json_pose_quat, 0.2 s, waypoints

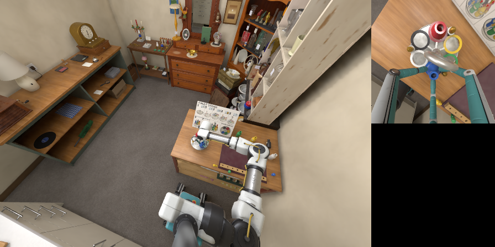R 546 53 912, 1 -3 -100, 28 -96 3, 35, tips 0 -24 199, 20 12 199, -21 12 199. Base. Camera 45 21 1981, 51 20 -84, 37 -93 0
{"arm": {"position": [0.546, 0.053, 0.912], "rotation": [0.014, 0.990, 0.143, 0.002], "gripper": 0.035, "thumb": [0.000, -0.024, 0.199], "index": [0.020, 0.012, 0.199], "middle": [-0.021, 0.012, 0.199]}, "base": [0.000, 0.000, 0.000]}

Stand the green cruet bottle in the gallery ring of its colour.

{"arm": {"position": [0.546, 0.051, 0.938], "middle": [-0.022, 0.012, 0.199]}}
